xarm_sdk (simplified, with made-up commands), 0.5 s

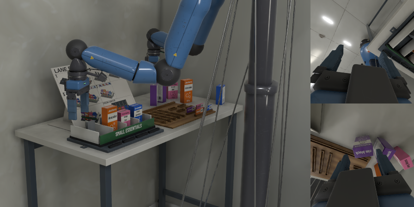R 450 -532 134, 0 0 -100, 19 -98 0, 70. L 495 327 176, 0 0 -100, 0 -100 0, 94. Base. Camera -195 1865 640, 25 -94 -25, -97 -26 0
right.set_servo_cartesian([450.3, -532.4, 133.7, -179.7, 0.0, 11.1])
right.set_gripper_position(635)
left.set_servo_cartesian([494.7, 327.0, 175.6, -179.9, -0.2, 0.0])
left.set_gripper_position(850)
base.move(0.0, 0.0, 0.0)

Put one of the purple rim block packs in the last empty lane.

right.set_servo_cartesian([450.6, -534.7, 126.2, -180.1, 0.0, 10.4])
left.set_servo_cartesian([494.5, 327.8, 175.4, -179.9, -0.2, 0.0])
